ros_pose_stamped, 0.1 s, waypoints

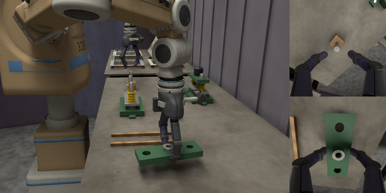R 338 -431 47, 0 0 -100, 11 -99 0, 47, tips 0 -31 145, 0 33 146. L 290 278 126, 0 0 -100, -77 -64 0, 46, tips 0 31 146, 0 -31 146. Base. Camera 215 -995 360, 11 95 -30, 99 -11 0
right_pose: {position: {x: 0.3376, y: -0.4309, z: 0.0470}, orientation: {x: -0.998, y: -0.056, z: -0.001, w: 0.002}}
right_gripper: {position: 0.0468}
right_thumb: {thumb_x: 0.0000, thumb_y: -0.0306, thumb_z: 0.1454}
right_index: {index_x: 0.0000, index_y: 0.0329, index_z: 0.1459}
left_pose: {position: {x: 0.2905, y: 0.2784, z: 0.1259}, orientation: {x: -0.906, y: 0.423, z: 0.000, w: 0.001}}
left_gripper: {position: 0.0458}
left_thumb: {thumb_x: 0.0000, thumb_y: 0.0314, thumb_z: 0.1458}
left_index: {index_x: 0.0000, index_y: -0.0311, index_z: 0.1462}
base: {forward: 0.0000, left: 0.0000, turn_left: 0.000}

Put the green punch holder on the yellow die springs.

right_pose: {position: {x: 0.3381, y: -0.4282, z: 0.0502}, orientation: {x: -0.998, y: -0.056, z: 0.000, w: 0.003}}
right_gripper: {position: 0.0323}
right_thumb: {thumb_x: 0.0000, thumb_y: 0.0033, thumb_z: 0.1315}
right_index: {index_x: 0.0000, index_y: -0.0160, index_z: 0.1220}
left_pose: {position: {x: 0.2904, y: 0.2788, z: 0.1258}, orientation: {x: -0.906, y: 0.423, z: -0.001, w: 0.000}}
left_thumb: {thumb_x: 0.0000, thumb_y: 0.0318, thumb_z: 0.1457}
left_index: {index_x: 0.0000, index_y: -0.0316, index_z: 0.1461}
